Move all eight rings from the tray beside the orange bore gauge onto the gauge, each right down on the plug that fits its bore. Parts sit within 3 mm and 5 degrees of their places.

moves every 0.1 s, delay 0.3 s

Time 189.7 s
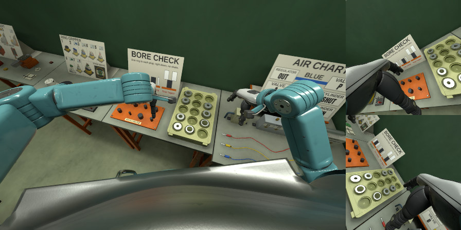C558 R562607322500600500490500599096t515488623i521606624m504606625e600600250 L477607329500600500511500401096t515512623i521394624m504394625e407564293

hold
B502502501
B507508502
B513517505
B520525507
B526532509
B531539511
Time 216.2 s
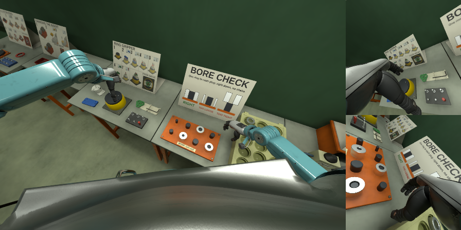C558 R584666324499600500476500597056t516511625i522582626m504583626e608594236 L433606350500600500511500401096t515512623i521394624m504394625e381557276

R548500529500517500500
R547502530500517499500
R545505530500517499500
R538506527501515499500
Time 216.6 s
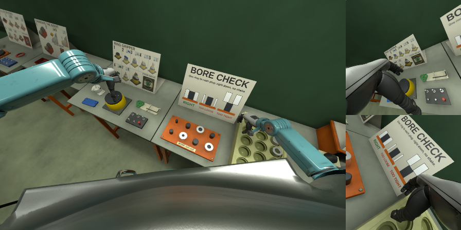C558 R604666336499600500501500600056t516511625i522582626m504583626e608594244 L433606350500600500511500401096t515512623i521394624m504394625e381557276

R529506523501512499500
R517504515500507499500
R507502506
hold
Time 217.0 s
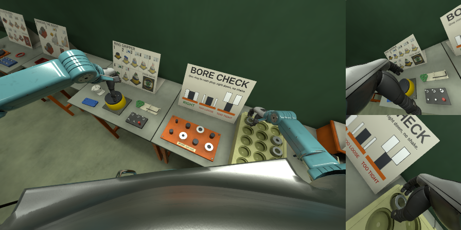C558 R621668347499600500523500597056t516511625i522582626m504583626e605595257 L433606350500600500511500401096t515512623i521394624m504394625e381557276

hold
hold
R499505500
R499511499t500503500i500497500m500497500
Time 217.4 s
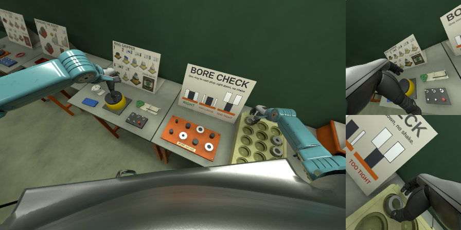C558 R623669349500600500525500597056t516511625i522582626m504583626e604595259 L433606350500600500511500401096t515512623i521394624m504394625e381557276

R500512499t500505500i500495500m500495500
R500510500m500495500
R500508500t499504500i500495500m500494500
R500507500t499499500i500494500m500494500
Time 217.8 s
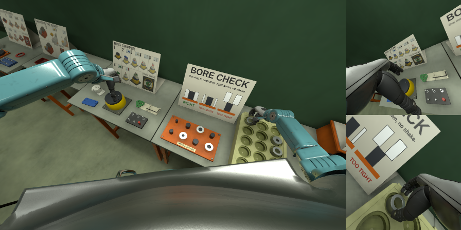C558 R622672348500600500525500597052t516513625i522580626m504580626e603596260 L433606350500600500511500401096t515512623i521394624m504394625e381557276

Rm500494500
Rt501508499i499496499m500498499
Rt502526495i499488497m500495498
Rt504539488i499479494m501490496
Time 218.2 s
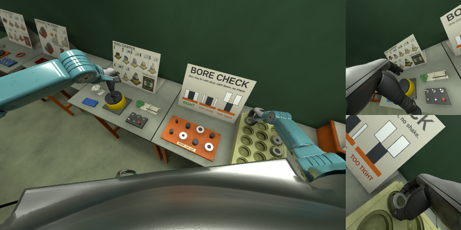C558 R622674349500600500524500597046t515513625i522574626m504575626e601596262 L433606350500600500511500401096t515512623i521394624m504394625e381557276

Rt504541487i499476493m501488496
R500498501t504541486i499474492m501485495
R500494501
R500486501
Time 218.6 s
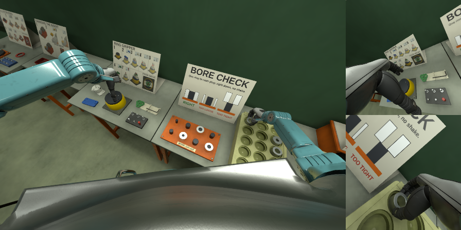C558 R622675349500600500524500597042t516517624i522574625m504575625e601596262 L433606350500600500511500401096t515512623i521394624m504394625e381557276

R501477500
R494472495500498500500
R482472486500494500500
R470480479500490500500
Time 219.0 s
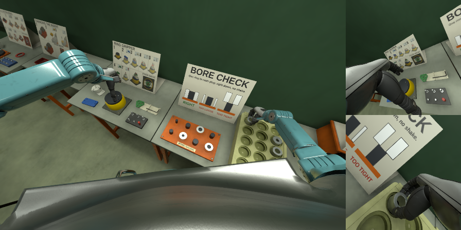C558 R622670348500600500524500597042t516518624i522574625m504575625e603595259 L433606350500600500511500401096t515512623i521394624m504394625e381557276

R460490476500488500500
R453497477500486501500
R449499479500486501500
R449500483500486501500
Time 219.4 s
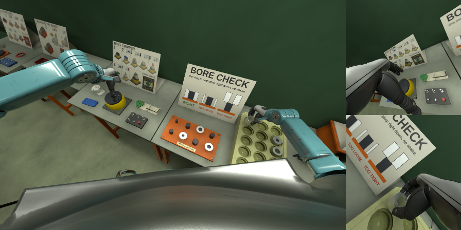C558 R611662341501600500512500599042t516518624i522574625m504575625e608594248 L433606350500600500511500401096t515512623i521394624m504394625e381557276

R448500485500486500500
R448502487500485500500
R448505488499485501500
R449508488499486501500
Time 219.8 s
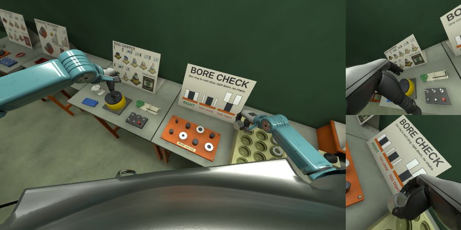C558 R590662334501600501492500600042t516518624i522574625m504575625e606596241 L433606350500600500511500401096t515512623i521394624m504394625e381557276

R451510488500487500500
R458512489500488500500
R468511491500491501500
R480508494500495501500
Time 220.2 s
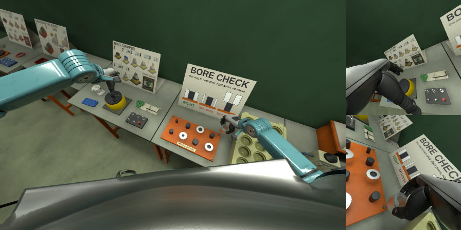C558 R569665328501600500472500596042t516518624i522574625m504575625e601600240 L433606350500600500511500401096t515512623i521394624m504394625e381557276

R491504497500498500500
hold
hold
hold
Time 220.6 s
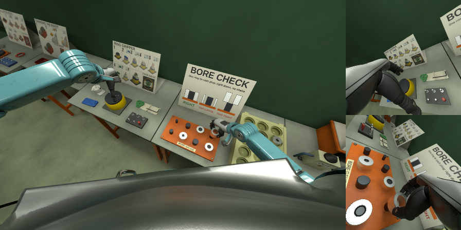C558 R559669326500600500464500593042t516518624i522574625m504575625e598602240 L433606350500600500511500401096t515512623i521394624m504394625e381557276

R500503500
R499508501
R499513501
R499515500
R500517500
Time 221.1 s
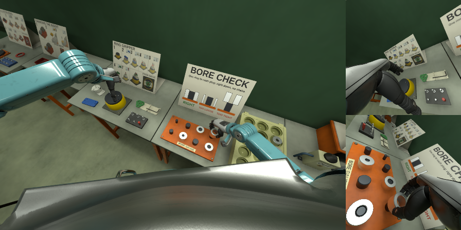C558 R559671326500600500464500593042t516518624i522574625m504575625e597603241 L433606350500600500511500401096t515512623i521394624m504394625e381557276

R500517500t502531491i499480495m500489497
R500513500t501511498i499493499m500496499
R500507500t500499500i500501500m500501500
Rt500499500i500501500
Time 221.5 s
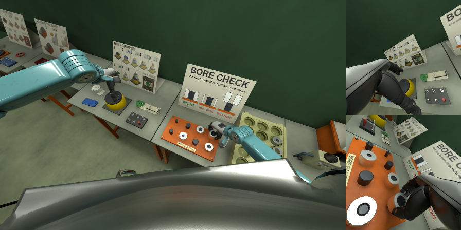C558 R559678326500600500464500593042t516517624i522574625m504575625e595604242 L433606350500600500511500401096t515512623i521394624m504394625e381557276

Rt500499500i500502500m500502500
Rt500499500i500502500m500503500
Rt500495500i500506500m500506500
Rt500494500i500507500m500506500
Rt500496500i499504500m500503500
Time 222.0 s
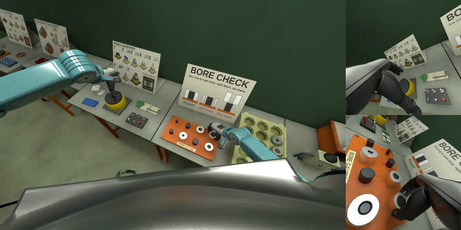C558 R559680326500600500464500593047t516514624i522576625m504577625e594604243 L433606350500600500511500401096t515512623i521394624m504394625e381557276

R500494499t499500500
R500485499t500502500
R506478493500504500500
R516476483500510500500
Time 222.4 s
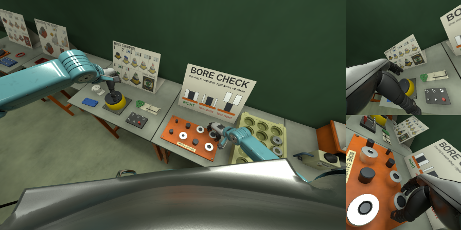C558 R559680326500600500464500593058t515509624i521582625m504582625e594604242 L433606350500600500511500401096t515512623i521394624m504394625e381557276

R525479475500515500500
R530485470500518500500
R532491468500520500500
R533493467500520500500
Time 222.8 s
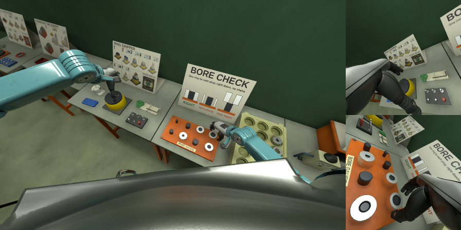C558 R563671321500600500472500596056t515511624i521582625m504582625e597602232 L433607350500600500511500401096t515512623i521394624m504394625e381557276

R533495467500520500500
R532497467500520499500
R532499468500520499500
R532500468499520500500
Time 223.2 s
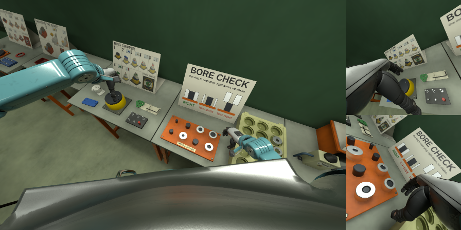C558 R577666308500600500500500600056t515511624i521582625m504582625e594598214 L433606350500600500511500401096t515512623i521394624m504394625e381557276

R532500468499520500500
R532501468500520499500
R532503468500520499500
R532505467500520500500e486491482
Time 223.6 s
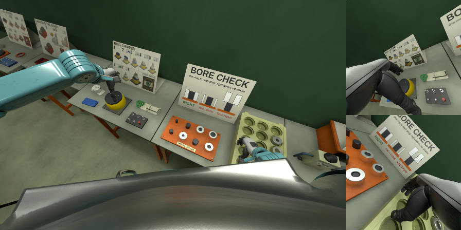C558 R590666295499600500529500596056t515511624i521582625m504582625e587595201 L433606350500600500511500401096t515512623i521394624m504394625e381557276

R530506470500518500500e491492487
R525506475500515499500e489496491
R517505484500510499500
R507502493
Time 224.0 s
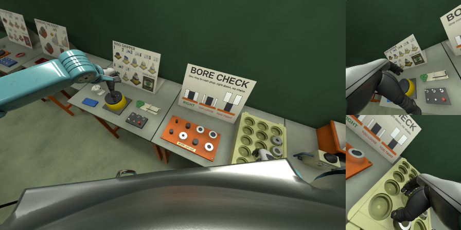C558 R604667281499600500555500583056t515511624i521582625m504582625e580592193 L433607350500600500511500401096t515512623i521394624m504394625e381557276

R501500498499501500500
R499500500
R500500501500500500500 L500500500
R500502501
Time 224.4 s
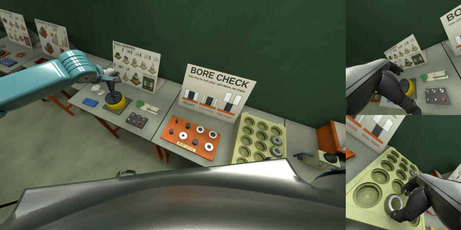C558 R610669275500600500565500576056t515511624i521582625m504582625e578591191 L433607350500600500511500401096t515512623i521394624m504394625e381557276

R499506500
R498510500t500503500i500497500m500497500
R498511500t500505500i500495500m500495500
R499511500i500495500
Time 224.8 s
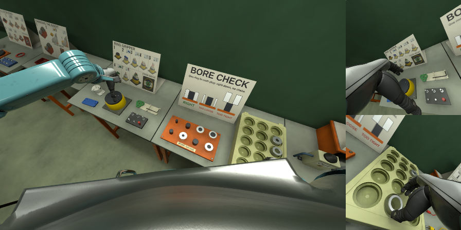C558 R610669275500600500565500576056t515511624i521582625m504582625e577592192 L433607350500600500511500401096t515512623i521394624m504394625e381557276

R500508501t500504500i500495500m500495500
R501505500t500499500i500495500m500495500
R501503500i500495500m500495500
Rt500508499i500495499m500498499
